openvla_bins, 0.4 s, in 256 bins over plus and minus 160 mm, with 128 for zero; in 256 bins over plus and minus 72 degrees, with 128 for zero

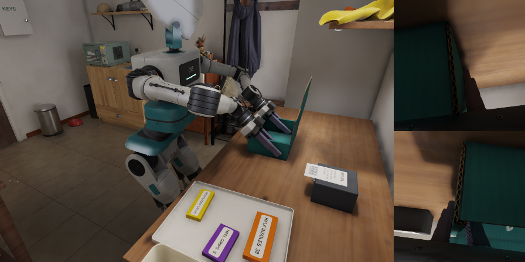R 326 82 926, 70 71 -7, 49 -41 77, 21. L 439 -2 1110, 70 70 -11, 52 -39 76, 17. Base. Camera 519, -2 -90 -44

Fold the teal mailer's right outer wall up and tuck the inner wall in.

127 125 125 128 128 128 1 128 128 128 128 128 128 32 128 128 128
